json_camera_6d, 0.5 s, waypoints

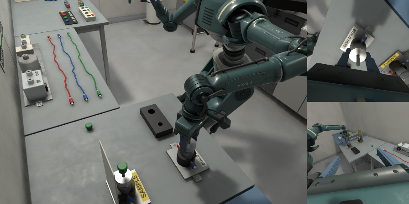R -49 -472 1086, -3 77 -64, -100 -6 -2, 110. L 108 129 717, -3 77 64, -66 47 -59, 45. Base. Camera 650, 2 -76 -65
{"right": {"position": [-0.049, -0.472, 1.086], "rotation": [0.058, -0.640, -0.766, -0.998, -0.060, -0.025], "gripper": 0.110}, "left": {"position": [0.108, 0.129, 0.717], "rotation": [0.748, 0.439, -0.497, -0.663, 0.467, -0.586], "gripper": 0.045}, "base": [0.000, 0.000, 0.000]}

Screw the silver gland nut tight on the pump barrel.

{"right": {"position": [-0.049, -0.472, 1.086], "rotation": [0.057, -0.640, -0.766, -0.998, -0.060, -0.024], "gripper": 0.110}, "left": {"position": [0.109, 0.129, 0.717], "rotation": [-0.203, 0.623, -0.756, -0.979, -0.143, 0.145], "gripper": 0.035}, "base": [0.000, 0.000, 0.000]}
